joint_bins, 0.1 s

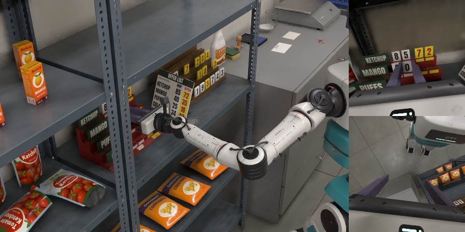R joints 161 29 -118 85 -32 109 -129, 334 -166 346, 0 0 -100, 0 100 0, 128. L joints 124 117 -122 92 7 -13 -112, 441 788 120, 83 54 -9, 55 -84 0, 31. Torso joints 332. Base. Camera -1036 1142 1040, 79 -30 -53, -37 -93 -3

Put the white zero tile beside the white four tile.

128 128 128 128 128 128 128 255 124 127 131 128 131 127 128 91 128 128 128 128
